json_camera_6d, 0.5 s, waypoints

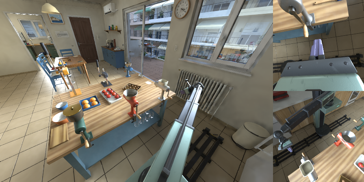R 503 14 1003, -40 29 87, 82 -32 48, 0. Base. Camera 1547, 0 -84 -55
{"arm": {"position": [0.503, 0.014, 1.003], "rotation": [-0.413, -0.904, 0.111, 0.820, -0.316, 0.477], "gripper": 0.000}, "base": [0.000, 0.000, 0.000]}

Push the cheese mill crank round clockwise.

{"arm": {"position": [0.503, 0.100, 1.060], "rotation": [-0.405, -0.909, 0.093, 0.820, -0.317, 0.478], "gripper": 0.000}, "base": [0.000, 0.000, 0.000]}
